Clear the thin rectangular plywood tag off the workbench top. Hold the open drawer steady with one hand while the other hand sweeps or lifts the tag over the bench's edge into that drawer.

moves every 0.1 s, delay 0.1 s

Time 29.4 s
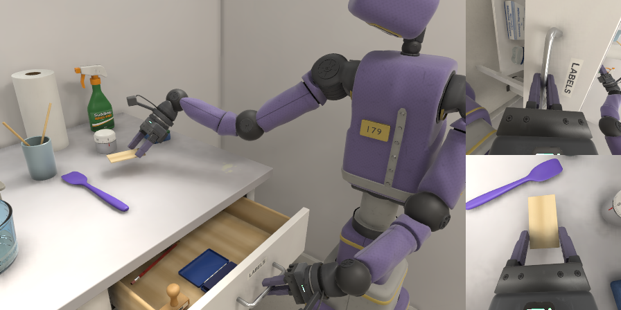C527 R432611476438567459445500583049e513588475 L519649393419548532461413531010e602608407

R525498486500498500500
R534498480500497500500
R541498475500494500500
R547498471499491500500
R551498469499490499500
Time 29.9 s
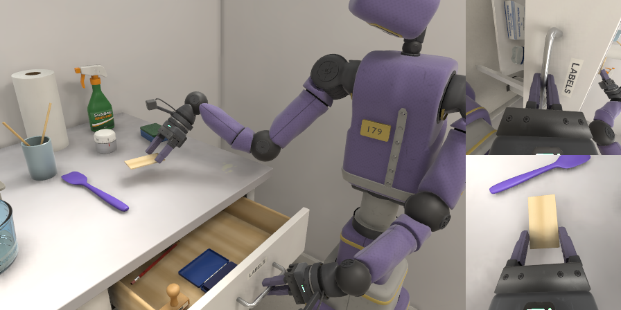C527 R449610465440567456440499580049e523599467 L519649393419548532461413531010e602608407

R552498468500488499500
R552498467500487499500e531515487
R552498468500487499500e531513489
R553498469501487499500e533513498
R553498469503488496500e532512508
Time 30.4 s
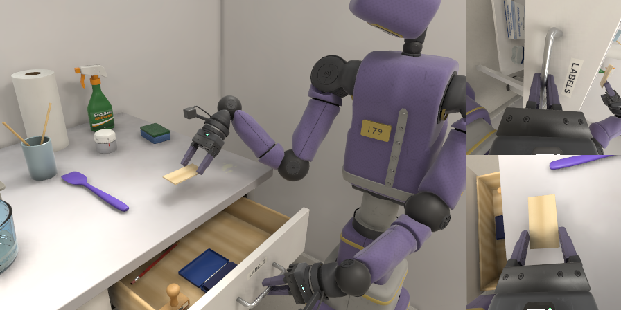C527 R477609448451568445424499565049e540609457 L519649393419548533461413531010e602608407

R553500469506490494500e528508504
R553505471509493493500e527507502
R552511473511495492500e524507516
R545525479512498490500e526505521
R536540487513501490500e529503519
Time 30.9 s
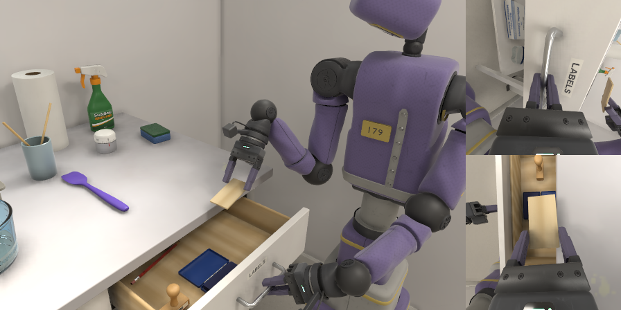C527 R505613432467581452417499555049e557614462 L519649393419548533461413531010e602608407

R523548495512502491500e524502518
R513550502511502493500e515501517
R507547505509502494500e511500513
R505542505507502495500e508499508
R504537504504501497500
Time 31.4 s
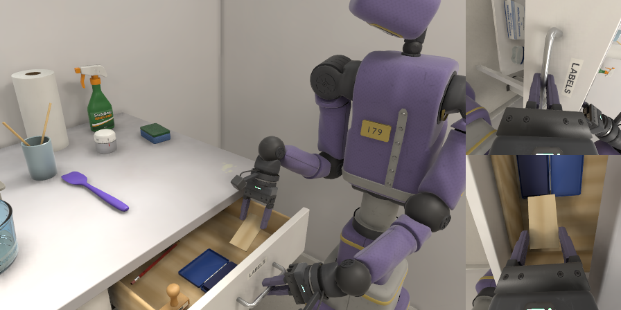C527 R513639431479593470419500558049e568615471 L519649393419548532461413531010e602608407

R504533504502500499500
R504527503
R503522502501500500500e499500507
R502518502e496501507
R502514501e498500503
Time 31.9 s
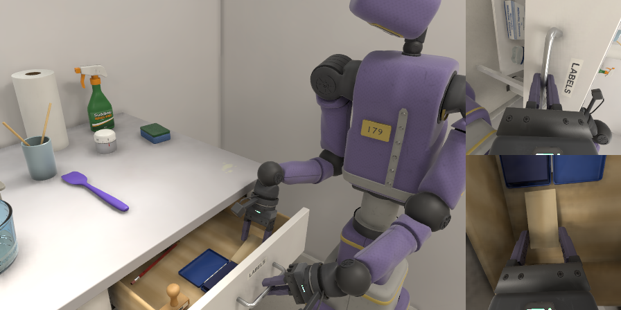C527 R515655433481595474419500559049e571614474 L519649393419548532461413531010e602608407

R502509500
R501505500
R501502501
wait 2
R501501500500500500519
hold
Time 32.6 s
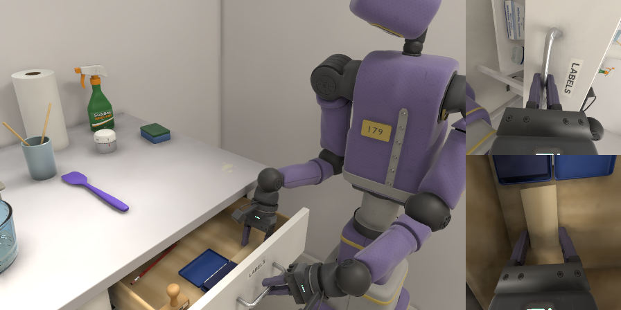C527 R515658433481594474419500559049e571614476 L519649393419548532461413531010e602608407

hold
hold
hold
hold
hold
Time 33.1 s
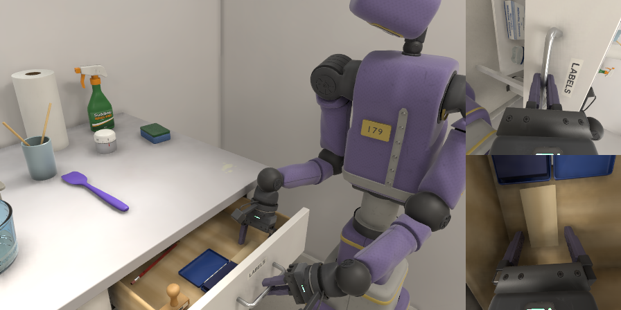C527 R515658433481594473419500559068e571614476 L519649393419548532461413531010e602608407

hold
R501496499 L501501500500500500536
R500489499e501500493
R499476498499500501500e500501492
R498465496497500502500e497501494 L502499501
R496457494495499503500e492501493 L506496500
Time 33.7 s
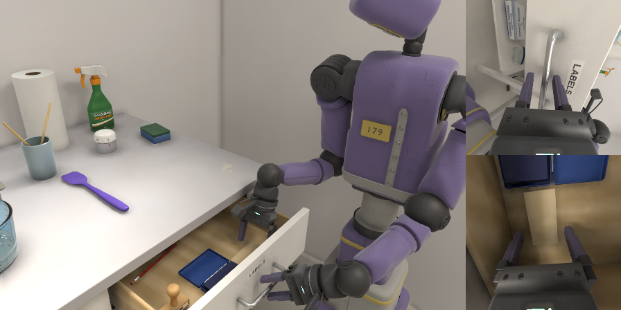C527 R514653432480594473419500559068e572614474 L519649392419548532461413531038e602608407

R494451492494498504500 L509494498
R493449489494498504500 L515490495
R492450488494499504500 L521486493
R493455489495499504500 L524484492
R494461491495499504500 L525483491
